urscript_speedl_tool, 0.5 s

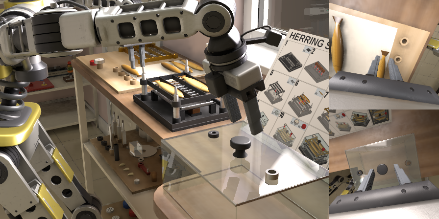R 134 336 783, 27 95 14, 44 0 -90, 55. L -113 479 1662, 5 99 -9, -89 0 -45, 26. Base. Camera 539, -1 37 93, 100 3 0

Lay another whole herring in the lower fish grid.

speedl(in_tool([0.000, 0.000, 0.000, 0.00, 0.00, 0.00]), a=5) # right
rq_move(128) # right
speedl(in_tool([-0.005, -0.001, 0.057, 0.00, 0.00, 0.00]), a=5) # left
rq_move(194) # left
set_base([0.000, 0.000, 0.000])
